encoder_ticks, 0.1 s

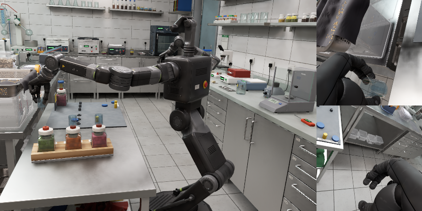R joints 81 80 -51 119 -92 83 -155, 396 -335 305, 0 0 -100, 97 25 0, 30, tips 15 25 125, 24 69 126, 6 69 125, -10 40 66, -21 39 60. L joints 70 93 -58 67 93 -65 -24, 379 720 225, -2 13 -99, -100 -9 1, 30, tips 15 -23 124, 24 -69 125, 6 -68 126, -10 -43 56, -22 -42 51. Torso joints 337. Base. Camera -823 1470 585, 55 -79 -26, -81 -58 5
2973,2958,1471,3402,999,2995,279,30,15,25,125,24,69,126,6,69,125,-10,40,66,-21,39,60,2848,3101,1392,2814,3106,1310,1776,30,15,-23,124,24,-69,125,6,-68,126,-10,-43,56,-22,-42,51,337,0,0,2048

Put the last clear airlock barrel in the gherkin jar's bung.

2971,2957,1470,3398,998,2992,276,30,15,24,125,24,69,126,6,70,125,-10,41,65,-21,39,60,2849,3098,1393,2814,3101,1309,1779,15,15,-31,123,23,-65,124,6,-63,124,-11,-42,56,-22,-42,51,337,-39,16,2100
